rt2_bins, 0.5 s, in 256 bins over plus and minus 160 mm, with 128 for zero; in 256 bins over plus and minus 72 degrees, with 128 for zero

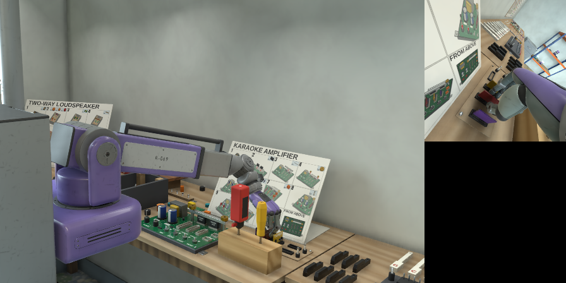R 646 -125 43, 0 0 -100, 2 -100 0, 16, tips 15 32 122, 24 63 123, 6 63 123, -9 31 79, -18 32 71. Base. Camera -558 -982 646, 72 67 -21, 69 -73 3

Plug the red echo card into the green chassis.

0 128 128 128 128 128 128 248 128 134 128 128 124 127 128 122 128 128 128 128 128 128 128 128 128 128
